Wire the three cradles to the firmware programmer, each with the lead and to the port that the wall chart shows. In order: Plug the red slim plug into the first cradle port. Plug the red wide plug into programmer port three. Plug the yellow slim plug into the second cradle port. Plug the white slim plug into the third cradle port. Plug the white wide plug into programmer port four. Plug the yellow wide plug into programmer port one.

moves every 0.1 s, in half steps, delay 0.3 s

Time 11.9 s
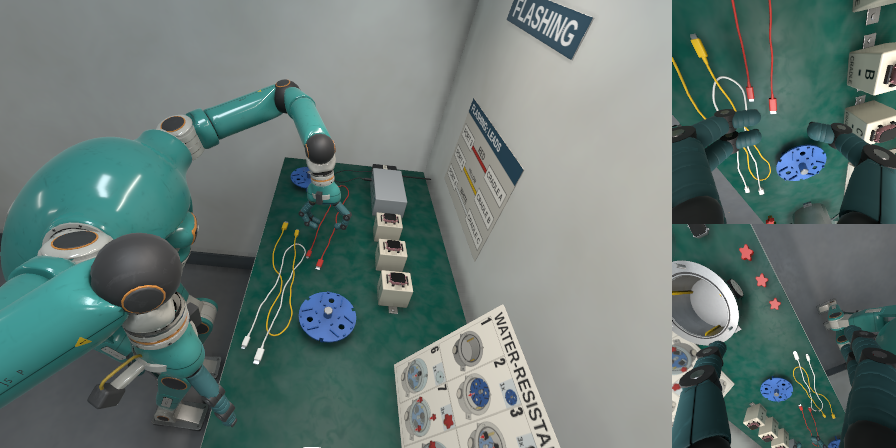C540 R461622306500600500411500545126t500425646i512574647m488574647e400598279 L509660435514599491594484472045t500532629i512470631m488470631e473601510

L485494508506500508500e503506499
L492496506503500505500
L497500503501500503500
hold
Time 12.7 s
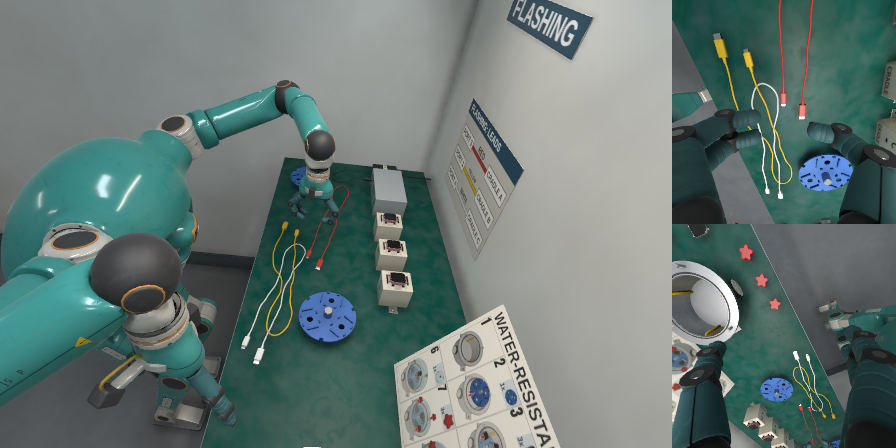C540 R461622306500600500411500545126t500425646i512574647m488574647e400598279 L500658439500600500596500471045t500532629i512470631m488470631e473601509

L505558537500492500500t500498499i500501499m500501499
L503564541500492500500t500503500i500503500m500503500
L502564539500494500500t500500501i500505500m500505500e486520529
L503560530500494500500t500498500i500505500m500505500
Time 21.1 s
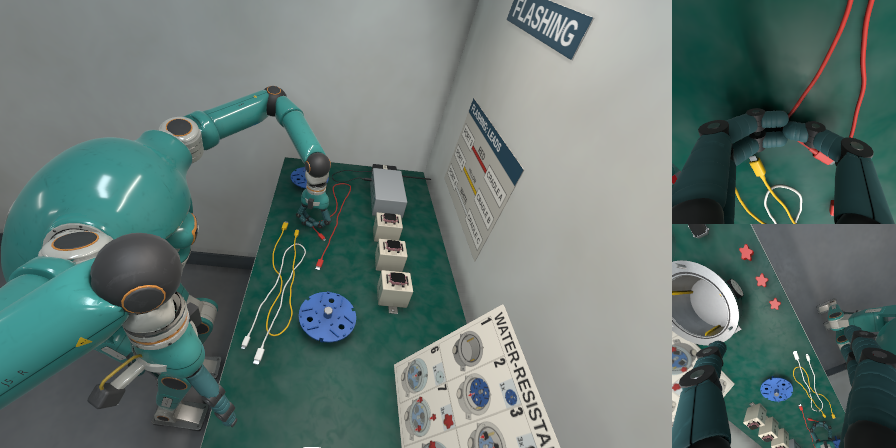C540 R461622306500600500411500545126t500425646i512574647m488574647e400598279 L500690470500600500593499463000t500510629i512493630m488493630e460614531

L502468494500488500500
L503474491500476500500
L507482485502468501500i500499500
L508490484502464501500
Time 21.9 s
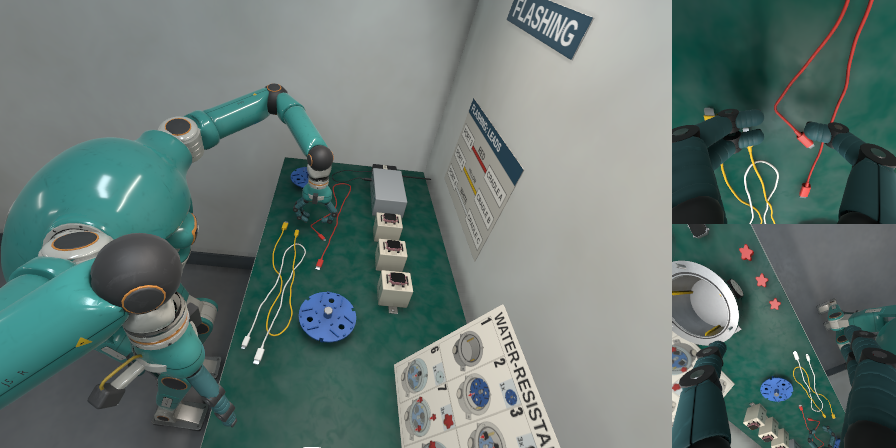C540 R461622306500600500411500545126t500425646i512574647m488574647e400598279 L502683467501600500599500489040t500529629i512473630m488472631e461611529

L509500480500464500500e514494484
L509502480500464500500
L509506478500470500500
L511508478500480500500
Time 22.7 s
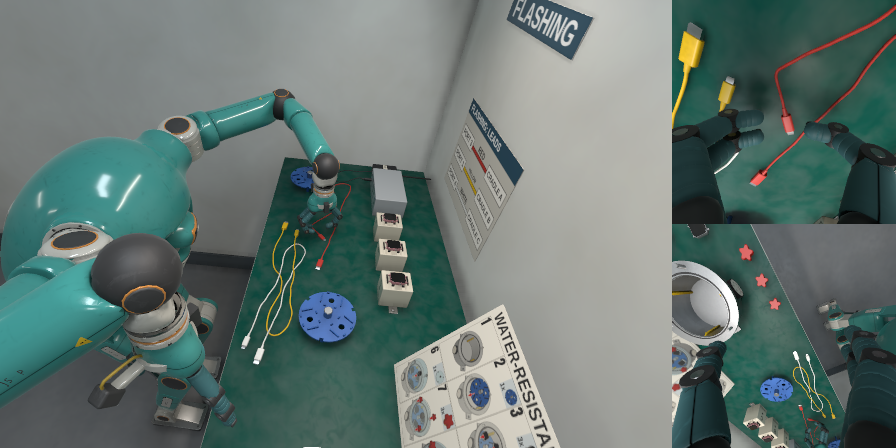C540 R461622306500600500411500545126t500425646i512574647m488574647e400598279 L506684458500600500593500535040t500529630i512473630m488472631e468612521

Lt500498500i500502500m500502500
L501502498500494500500t500494500i500505500m500505500
L501506498500486500500m500505500
L503508499500482500500i500505500m500505500
L503510499500482500500t500498500i500505500m500505500
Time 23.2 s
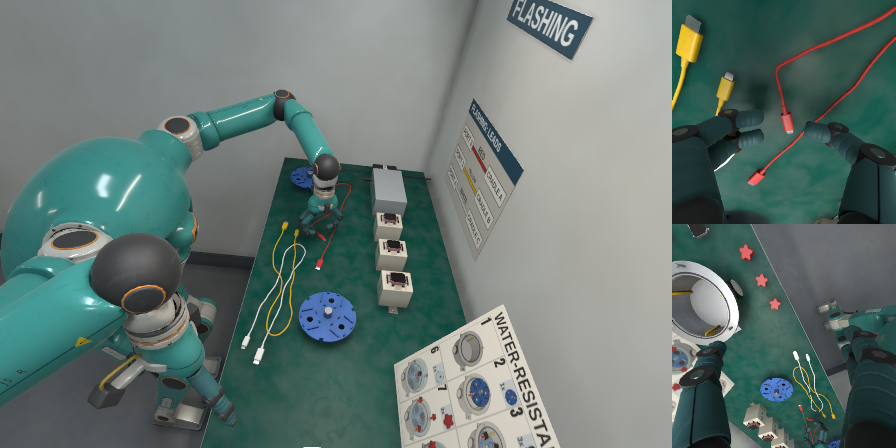C540 R461622306500600500411500545126t500425646i512574647m488574647e400598279 L506684458500600500593500536039t500529630i512473630m488472631e468612521

L503510499500484500500
L502510501500484500500t500498500
L502512501500484500500t500501500
L501512498500488500500t500499500
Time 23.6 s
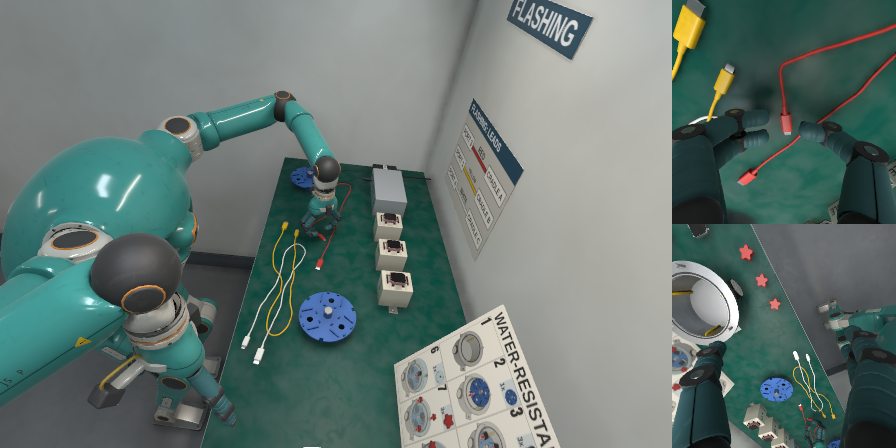C540 R461622306500600500411500545126t500425646i512574647m488574647e400598279 L507686457500600500588500547028t500523630i512479630m488478631e469613520

L501510498t500498498i500503499m500503499
L500510500t500493497i500506498m500506498
L500510500t500498500i500499500m500499500
L500508500t500500501m500498500
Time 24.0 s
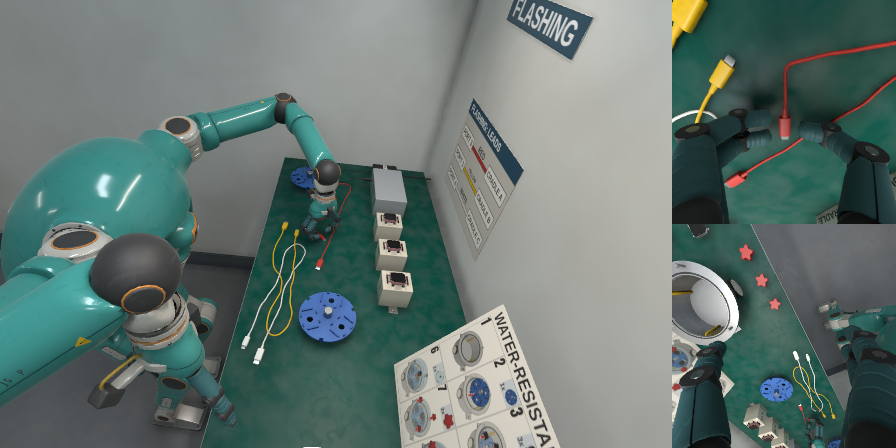C540 R461622306500600500411500545126t500425646i512574647m488574647e400598279 L507688457500600500582500557025t500523630i512481630m488480631e469614520

L500504500m500497501
L500504500
L500504500
L500504500
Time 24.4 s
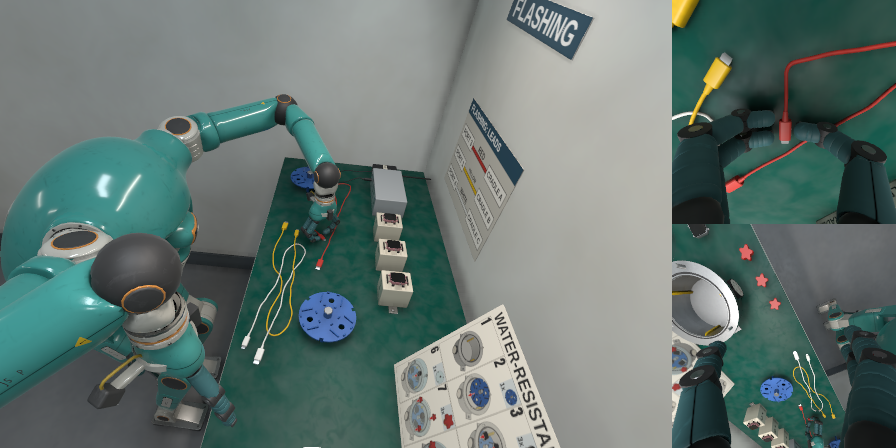C540 R461622306500600500411500545126t500425646i512574647m488574647e400598279 L507690457500600500582500557020t500519629i512482630m488482630e470615520

L500504500
L500500500
hold
hold
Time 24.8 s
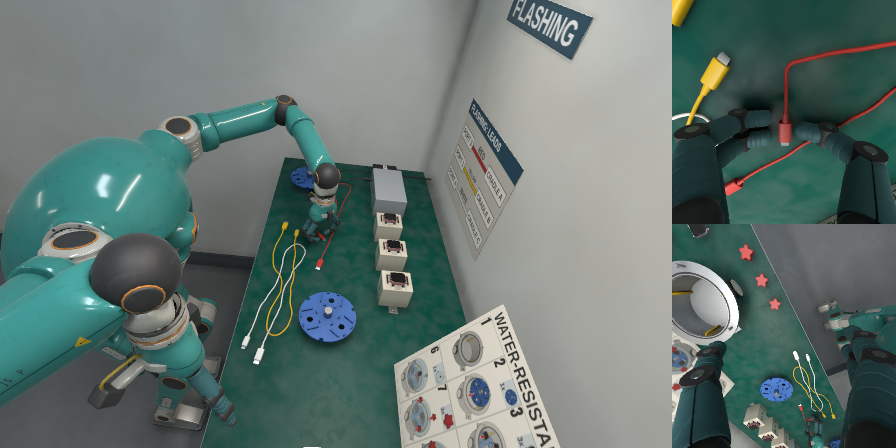C540 R461622306500600500411500545126t500425646i512574647m488574647e400598279 L507691457500600500582500557022t500520629i512481630m488481630e470616520

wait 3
Lt500497500i500502500m500502500
Lt500494500i500504500m500505500
L500502500
Li500504500m500505500
L500504500t500498500i500504500m500505500
Lt500498500i500504500m500505500
Lt500498501i500504501m500502501
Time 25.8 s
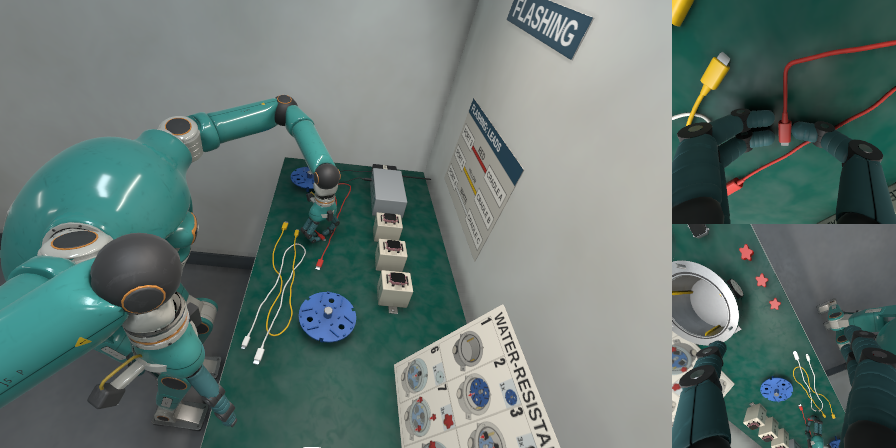C540 R461622306500600500411500545126t500425646i512574647m488574647e400598279 L507691457500600500582500557015t500515629i512483630m488484630e470616520

L499502502t500502500i500504500m500499500
Lt500501500i500501500m500501500
Lt500495497i500503498m500505498
Lt500490494i500506496m500509496
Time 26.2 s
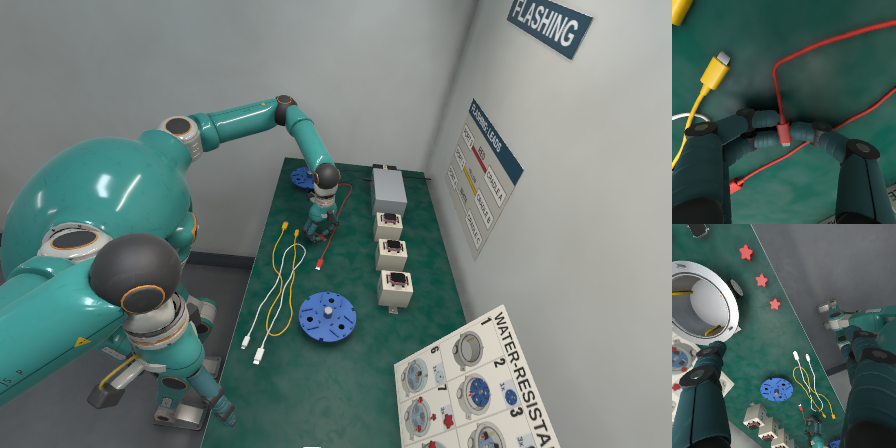C540 R461622306500600500411500545126t500425646i512574647m488574647e400598279 L507691457500600500582500557009t500514629i512487630m488488630e470616520

Lt500488493i500508495m500510495
Lt500488493i500509495m500511494
Lm500511495
hold
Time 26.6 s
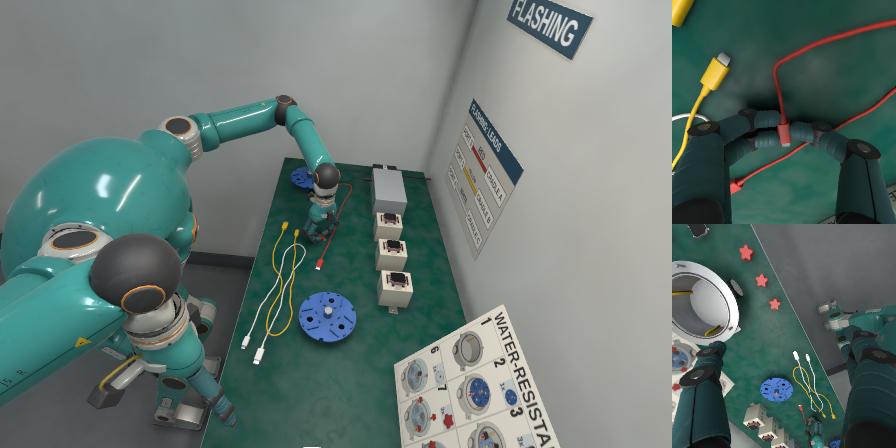C540 R461622306500600500411500545126t500425646i512574647m488574647e400598279 L507691457500600500582500557008t500513629i512489630m488489630e470616520

hold
L504488501
L509472503500498500500
L515458505500488500500
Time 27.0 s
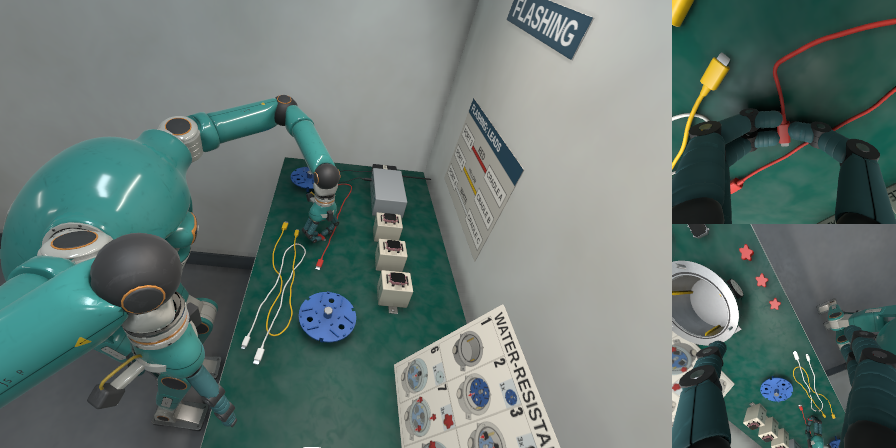C540 R461622306500600500411500545126t500425646i512574647m488574647e400598279 L507691457500600500582500557006t500513629i512490629m488488630e470616520

L521454507500476500500
L525460508500468500500
L528466509502466501500
L532472511502468501500
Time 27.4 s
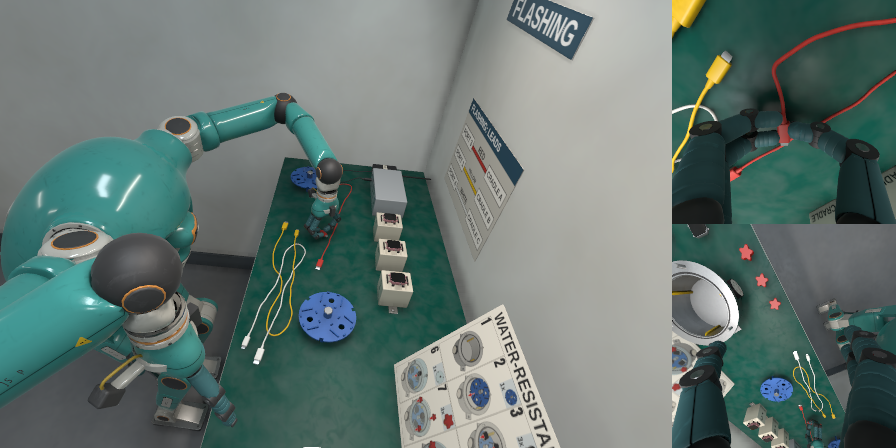C540 R461622306500600500411500545126t500425646i512574647m488574647e400598279 L509686458500600500580500560006t500512629i512490629m488489631e469614520

L536480512500468500500
L538486513500466500500
L540492513500466500500e509494486
L540498513500466500500e509494484
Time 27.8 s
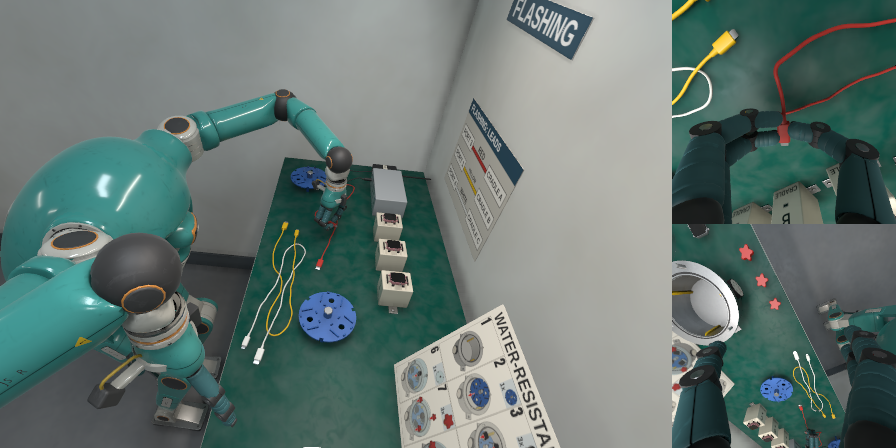C540 R461622306500600500411500545126t500425646i512574647m488574647e400598279 L515678460500600500563500578006t500512629i512490629m488489631e470611519

L542502514503466499500
L542508514503466499500
L540514513500468500500
L543518510500476500500
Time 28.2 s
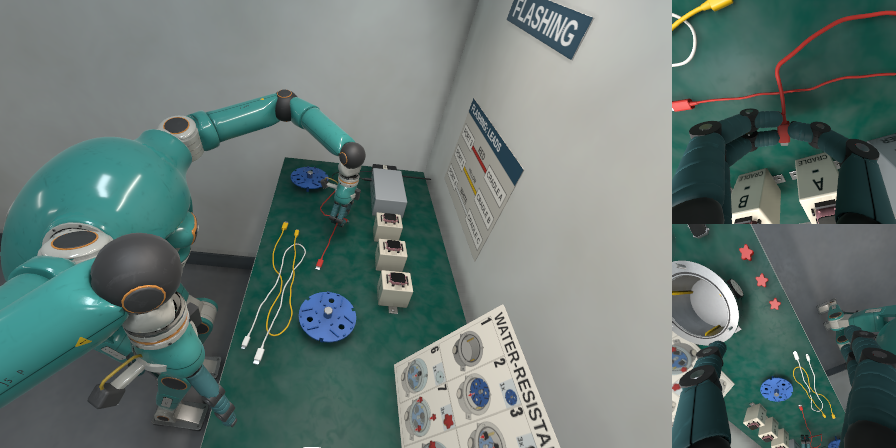C540 R461622306500600500411500545126t500425646i512574647m488574647e400598279 L524676463499600500540500592006t500512629i512490629m488488631e472610516

L546524509500486500500
L536524506501494498500
L523520501501498498500
L511512499
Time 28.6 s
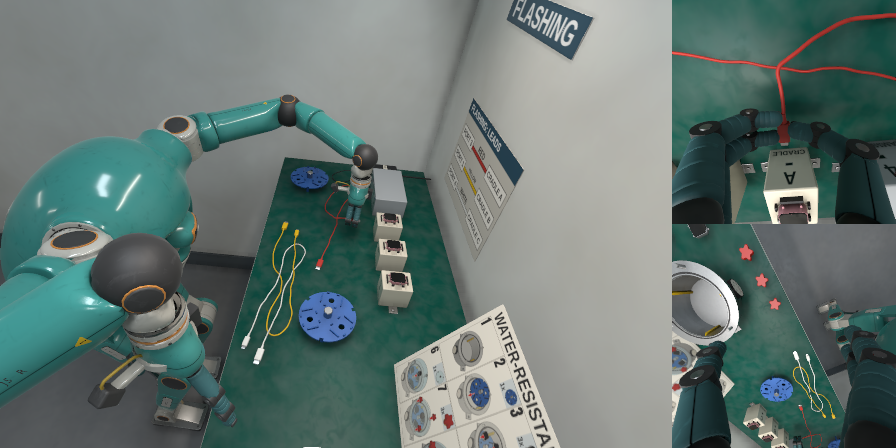C540 R461622306500600500411500545126t500425646i512574647m488574647e400598279 L533678466499600500518500598006t500512629i512490629m488488631e475613511

L504506499
hold
hold
hold
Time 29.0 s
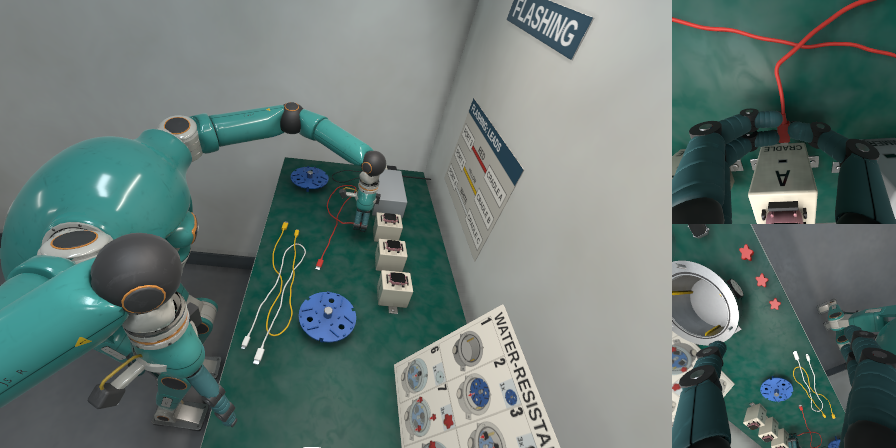C540 R461622306500600500411500545126t500425646i512574647m488574647e400598279 L539683467499600500515500599006t500512629i512490629m488488631e477616507

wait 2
L504500499
L507500498499498497500
L509500497499496496500
L509500497
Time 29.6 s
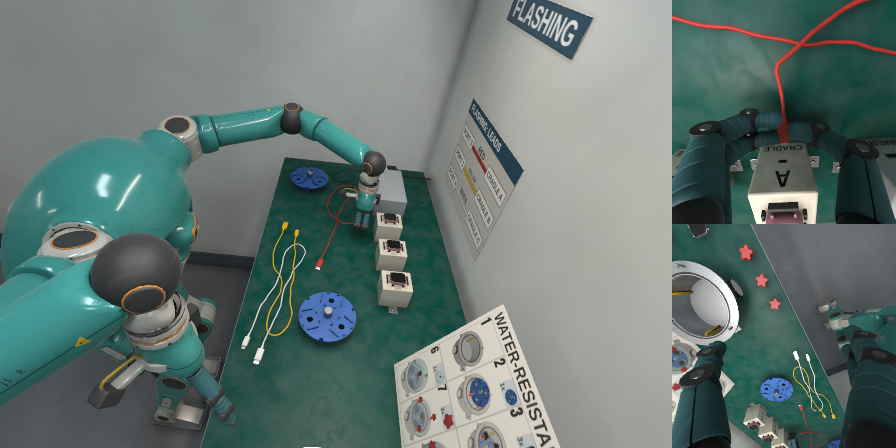C540 R461622306500600500411500545126t500425646i512574647m488574647e400598279 L539683467500600500515500599006t500512629i512490629m488488631e477616507

L510498495501498496500
L509498497502498494500
L511500499
L511500499
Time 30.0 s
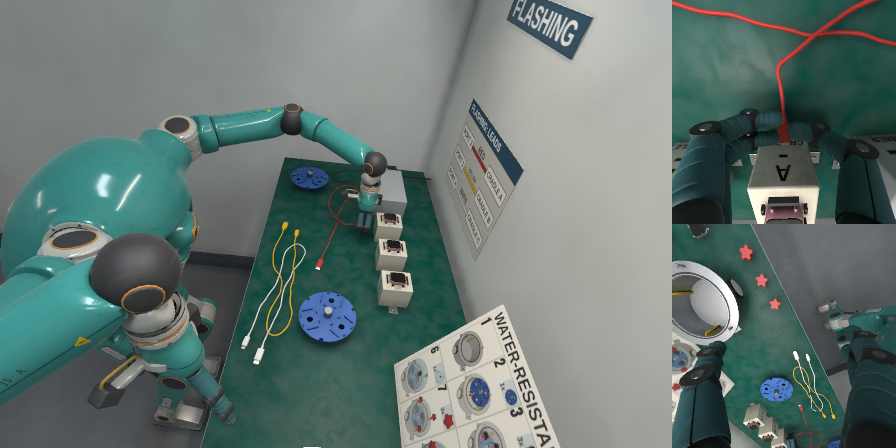C540 R461622306500600500411500545126t500425646i512574647m488574647e400598279 L541683466502600500513500599006t500512629i512490629m488488631e478616506

L509500499
L507500498
L509500499
L509500499
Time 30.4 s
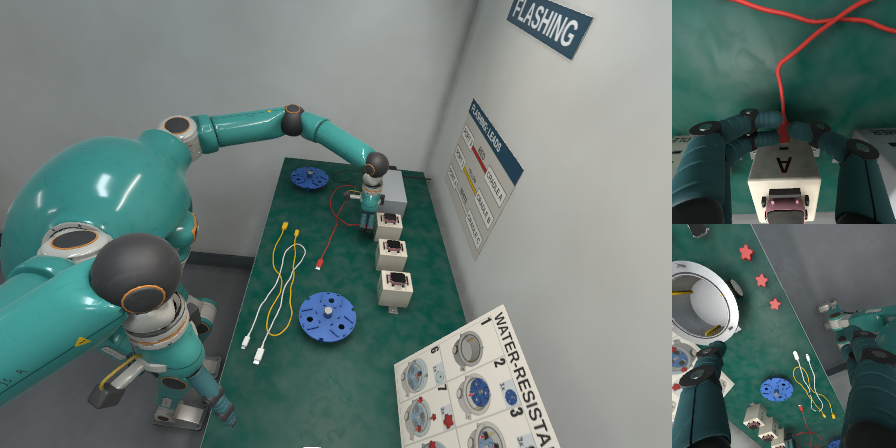C540 R461622306500600500411500545126t500425646i512574647m488574647e400598279 L543683466504600501512499599006t500512629i512490629m488488631e478617505

L510500501499498497500
L513500500
L515500501
L516500501500500500500
